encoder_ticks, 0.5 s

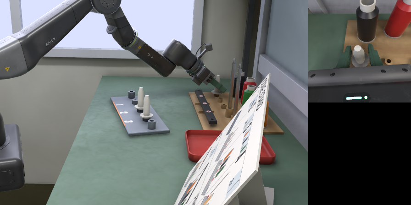R joints -18 70 55 -75 24 -86, 894 161 43, 77 -17 -61, -21 -98 0, 36. Torso joints 484. Base. Camera 171 -1023 460, 34 88 -33, 94 -35 3
1843,2845,2676,1189,2325,1066,36,484,0,0,2048

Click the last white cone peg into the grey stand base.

1842,2839,2676,1203,2328,1052,0,484,0,0,2048
